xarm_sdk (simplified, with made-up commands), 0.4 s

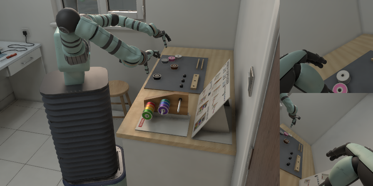R 397 -303 339, 35 36 -87, 61 61 50, 81, tips 13 -10 103, 18 89 104, 3 90 105. L 642 403 176, 46 -9 -89, -48 -86 -17, 81, tips 13 10 103, 18 -88 104, 3 -89 105. Base. Camera 195 -1470 875, 10 86 -51, 99 -14 -5
right.set_servo_cartesian([397.4, -302.8, 339.5, 149.9, -0.2, 134.9])
right.set_gripper_position(850)
right.move_thumb(12.7, -10.4, 103.3)
right.move_index(17.8, 89.0, 104.3)
right.move_middle(3.4, 89.7, 105.3)
left.set_servo_cartesian([641.6, 402.7, 175.8, -169.4, -25.7, -34.0])
left.set_gripper_position(850)
left.move_thumb(12.9, 9.8, 103.5)
left.move_index(17.9, -88.0, 104.3)
left.move_middle(3.3, -88.5, 105.5)
base.move(0.0, 0.0, 0.0)

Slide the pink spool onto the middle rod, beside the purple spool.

right.set_servo_cartesian([397.4, -302.7, 339.5, 149.9, -0.2, 134.9])
right.move_thumb(12.6, -10.3, 103.3)
right.move_middle(3.4, 89.6, 105.3)
left.set_servo_cartesian([652.6, 447.8, 98.7, -176.8, -38.4, -20.6])
left.move_thumb(13.0, 9.1, 103.7)
left.move_index(17.9, -88.2, 104.2)
left.move_middle(3.3, -88.1, 105.4)
base.move(0.0, 0.1, 0.0)
